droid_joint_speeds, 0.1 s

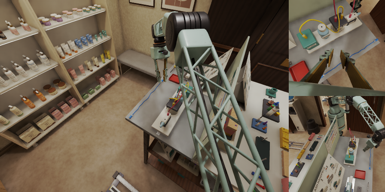R joints -40 66 49 -5 89 -10, 748 573 162, -25 -33 -91, -78 62 -1, 32. Torso joints 260. Base. Camera 45 255 808, 55 38 -74, 57 -82 0

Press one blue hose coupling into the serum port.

[0.09, -0.10, 0.14, 0.16, -0.48, 0.43, 0.82, 0.000, 0.000, 0.000, 0.00]
